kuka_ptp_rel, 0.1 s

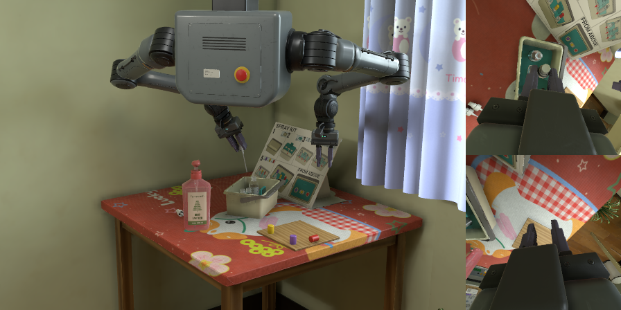R joints 77 37 -101 101 -74 -14 144, 440 -180 212, 0 0 -100, 15 -99 0, 29. L joints 55 57 -82 118 -42 -34 131, 460 156 242, 44 -32 -84, -3 -94 34, 22. Torso joints 570. Base. Camera -1818 -705 815, 90 35 -24, 37 -93 0

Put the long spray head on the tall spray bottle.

L: PTP_REL {A1 0.06, A2 -1.39, A3 -0.61, A4 -0.34, A5 1.11, A6 -3.03, A7 -2.82}
L: GRIP(0.4)
